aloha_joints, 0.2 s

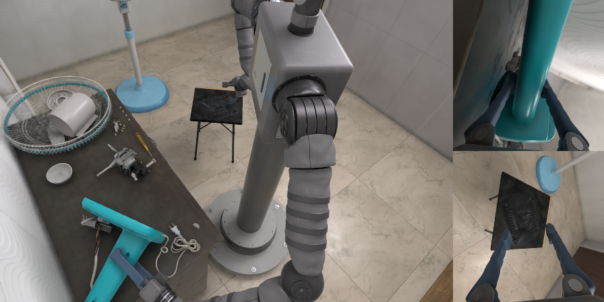R joints 25 75 -121 113 7 -87 -62, 108 -546 615, 31 -52 -80, 21 -78 59, 80. L joints -4 51 -18 72 -25 66 -41, 514 385 819, 71 -69 8, 14 26 96, 49. Camera 293 672 1675, -10 -61 -79, -99 8 7
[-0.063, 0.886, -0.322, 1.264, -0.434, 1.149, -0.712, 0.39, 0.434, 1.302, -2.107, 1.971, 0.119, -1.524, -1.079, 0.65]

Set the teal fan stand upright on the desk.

[-0.097, 0.907, -0.297, 1.325, -0.428, 1.099, -0.730, 0.28, 0.434, 1.302, -2.107, 1.970, 0.119, -1.524, -1.078, 0.65]
